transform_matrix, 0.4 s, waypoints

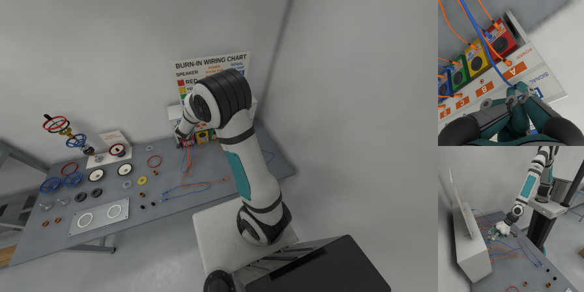R 684 152 245, 70 -3 -72, 72 0 70, 35, tips 0 39 60, -15 10 71, 11 15 147, -11 15 147, 11 0 75. Base. Camera 13 163 918, 57 -20 -80, -33 -94 0
matrix: 0.021 0.718 0.696 0.684 1.000 -0.004 -0.025 0.152 -0.015 0.696 -0.718 0.245; gripper: 0.035; thumb: 0.000 0.039 0.060; index: -0.015 0.010 0.071; middle: 0.011 0.015 0.147; ring: -0.011 0.015 0.147; little: 0.011 0.000 0.075
base: 0.000 0.000 0.000

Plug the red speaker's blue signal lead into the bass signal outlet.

matrix: 0.020 0.718 0.696 0.690 1.000 -0.003 -0.025 0.152 -0.016 0.696 -0.718 0.245; gripper: 0.032; thumb: 0.000 0.036 0.084; index: 0.006 -0.002 0.024; ring: -0.010 0.016 0.147; little: -0.005 0.005 0.020
base: 0.001 0.000 0.000
